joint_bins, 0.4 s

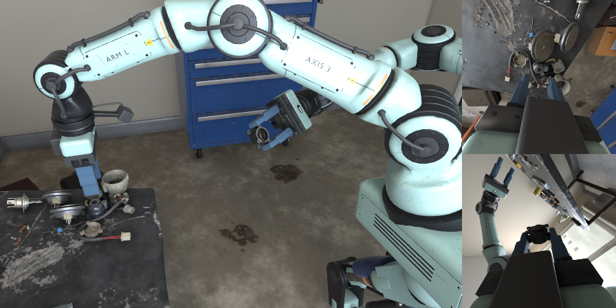R joints -10 82 51 90 27 32 11, 138 363 147, -56 82 -6, -52 -41 -75, 43. L joints 55 38 -28 54 21 69 11, 144 716 86, 0 0 -100, 100 1 0, 40. Torso joints 274. Camera -449 584 532, 79 -21 -57, -25 -97 0

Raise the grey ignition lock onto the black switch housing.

127 127 128 127 127 130 127 79 129 131 128 124 129 130 130 110 128
